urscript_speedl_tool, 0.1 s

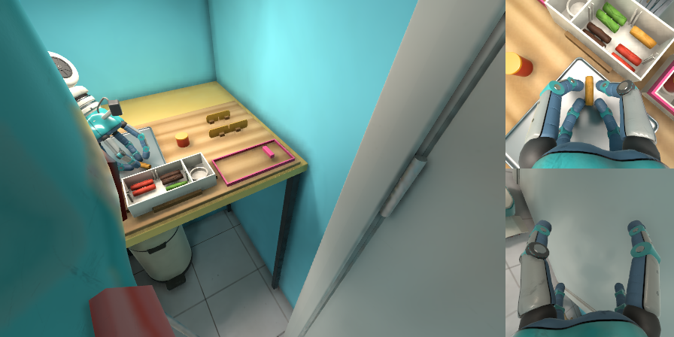R 316 548 -297, 47 66 58, 86 -20 -48, 126, tips 0 -73 123, 72 0 123, 0 72 123, -72 0 123. L -268 344 395, 54 83 -17, 31 -39 -87, 28, tips 0 21 123, 21 0 123, 0 -20 123, -20 0 122. Base. Head 52 43. Camera 1237, 0 68 73, 100 0 0

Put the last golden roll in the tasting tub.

speedl(in_tool([0.000, 0.000, 0.000, 0.00, 0.00, 0.00]), a=5) # right
rq_move(0) # right
set_thumb([0.000, 0.000, 0.000]) # right
set_index([0.000, 0.000, 0.000]) # right
set_middle([0.000, 0.000, 0.000]) # right
set_ring([0.000, 0.000, 0.000]) # right
speedl(in_tool([0.000, -0.002, 0.003, 0.00, 0.00, 0.00]), a=5) # left
rq_move(199) # left
set_thumb([0.000, -0.011, 0.006]) # left
set_index([-0.025, 0.000, 0.000]) # left
set_middle([0.000, 0.022, 0.003]) # left
set_ring([0.011, 0.000, 0.003]) # left
set_base([0.000, 0.000, 0.00])
set_head([0.00, 0.00])
